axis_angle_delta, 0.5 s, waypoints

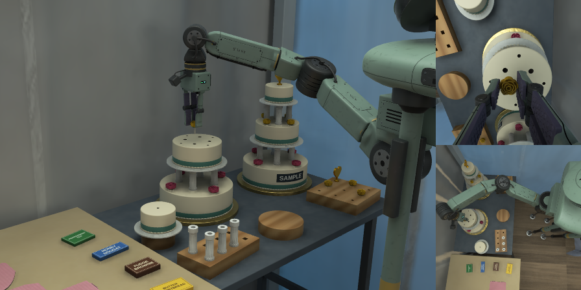R 769 268 298, -1 0 -100, 100 8 -1, 25. Base. Camera -648 1083 727, 81 -51 -30, -53 -85 2

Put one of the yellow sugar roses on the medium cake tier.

position: 1.7 3.8 -1.7; rotation: 0.01 -0.98 0.18 0.9; gripper: 2.4
base: 0.0 0.0 0.0
